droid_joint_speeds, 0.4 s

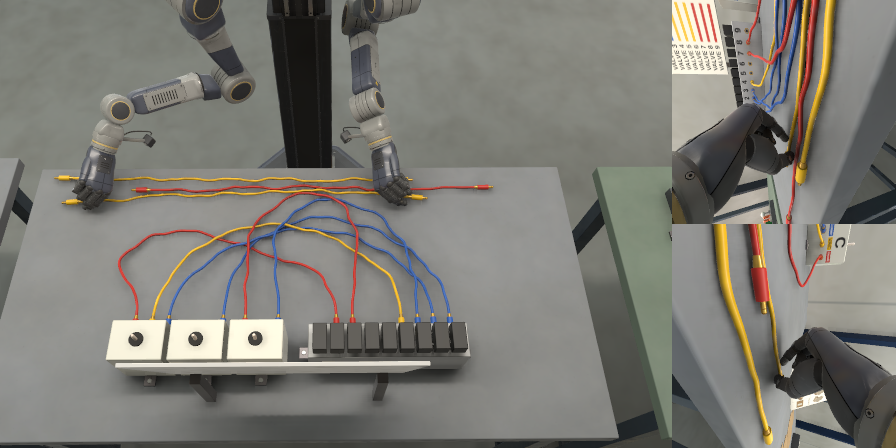R joints 49 -5 9 106 36 -52 -101, 365 -516 11, 26 -69 -68, 95 31 5, 7, tips 13 32 124, 15 63 125, 7 44 74, -10 40 66, -21 39 60. L joints 18 -35 -21 122 -46 -37 -18, 360 256 12, 28 68 -68, -94 34 -4, 7, tips 13 -31 124, 15 -62 125, 6 -44 74, -10 -40 66, -22 -39 60. Torso joints 609. Base. Camera 1076 81 1202, -47 1 -88, 1 100 0

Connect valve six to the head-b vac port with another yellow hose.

[0.00, 0.00, 0.00, 0.01, 0.00, -0.01, 0.00, 1.00, -0.003, 0.015, -0.002, 0.001, -0.014, 0.001, 0.000, 0.000, 0.000, 0.000, 0.000, 0.000, 0.000, 0.000, 0.000, 0.00, -0.01, 0.00, 0.01, 0.01, 0.00, -0.01, 1.00, -0.003, -0.017, -0.001, 0.002, 0.016, 0.000, 0.000, 0.000, 0.000, 0.000, 0.000, 0.000, 0.000, 0.000, 0.000, 0.000, 0.000, 0.000, 0.000]
